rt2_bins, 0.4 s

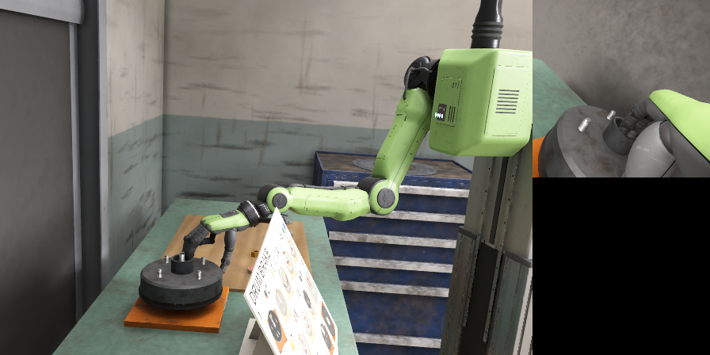R 679 -62 929, 41 8 -91, 90 10 42, 72, tips 15 -5 124, 21 82 126, 7 82 126, -10 44 56. Base. Camera 884 1001 1380, -30 -93 -22, -95 29 6

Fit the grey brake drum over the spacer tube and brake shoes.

0 128 128 129 128 128 128 97 126 102 131 129 141 130 128 140 131 128 128 128 128 128 128
